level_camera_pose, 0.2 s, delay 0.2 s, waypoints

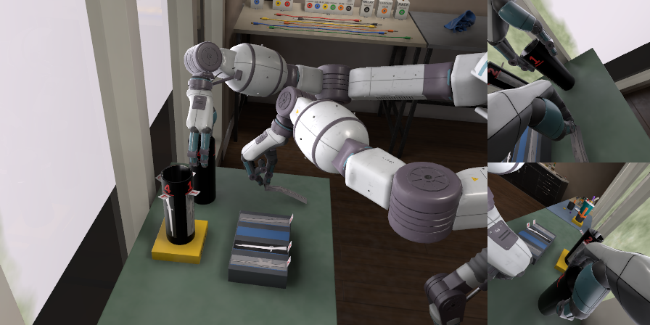R -85 682 1009, 1 100 1, -13 1 -99, 66, tips 22 14 153, 30 99 155, 6 101 155. L 83 772 1007, 19 98 -6, 97 -18 14, 0, tips 22 -49 153, 25 -65 155, 9 -56 78. Camera 846, 2 58 82, 100 -4 0
R479670502501600501487501401066t500500500i500500500m500500500 L521693502519598494597482514000t500500500i500500500m500500500

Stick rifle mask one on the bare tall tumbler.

R479671502501600501487501401052t499519498i499488499m500491499 L519691499519598494597482515000t503492497i500505498m500501500
